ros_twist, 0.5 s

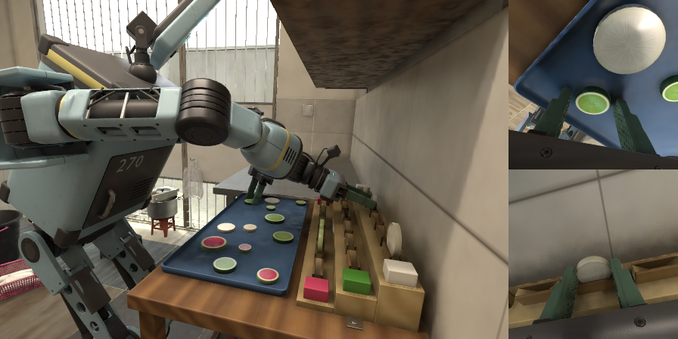R 734 53 103, 94 0 -34, 0 -100 -1, 40. L 386 205 20, -29 -19 -94, 57 -82 -1, 51. Base. Camera 619 -645 310, -25 94 -21, 96 27 3

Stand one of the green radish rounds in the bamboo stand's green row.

right_twist: {linear: {x: 0.000, y: 0.000, z: -0.005}, angular: {x: 0.00, y: 0.00, z: 0.00}}
right_gripper: {position: 0.050}
left_twist: {linear: {x: 0.000, y: 0.000, z: -0.003}, angular: {x: 0.00, y: 0.00, z: 0.00}}
left_gripper: {position: 0.039}
cmd_vel: {linear: {x: 0.000, y: 0.000}, angular: {z: 0.000}}
